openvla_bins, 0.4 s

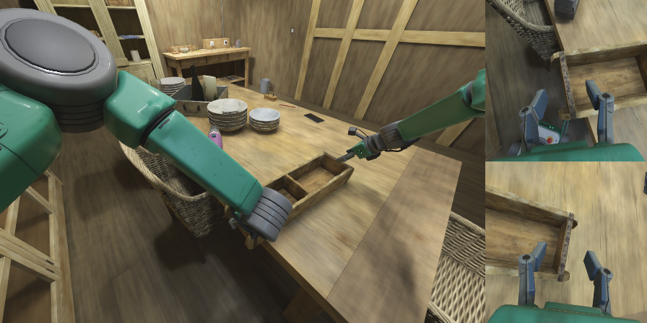R 433 -23 738, -20 27 94, 82 -48 31, 64. L 4 159 516, -18 30 94, 82 -48 31, 64. Base. Head -3 39. Camera 581, 0 -77 -63

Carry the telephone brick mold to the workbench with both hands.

128 132 133 128 128 128 141 128 132 133 128 128 128 141 128 128 128 128 128
